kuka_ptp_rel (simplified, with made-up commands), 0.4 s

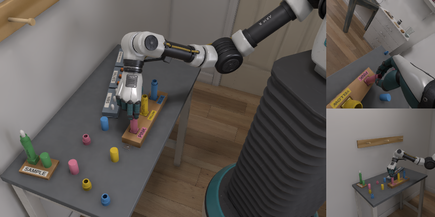R joints 39 13 78 46 -93 -57, 585 -223 112, 6 3 -100, 46 89 6, 10, tips 14 32 124, 23 57 125, 6 57 124, -10 43 56, -22 42 51. Torso joints 343. Base. Camera 817 430 833, -32 -63 -71, -91 41 5

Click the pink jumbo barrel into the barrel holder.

PTP_REL {A1 -0.01, A2 0.00, A3 0.25, A4 -0.02, A5 -0.17, A6 0.16}
GRIP(17.7)
SET_thumb({thumb_x -2.2, thumb_y -23.1, thumb_z 6.1})
SET_index({index_x 1.2, index_y 11.0, index_z 2.4})
SET_middle({middle_x 0.4, middle_y 11.8, middle_z 2.3})
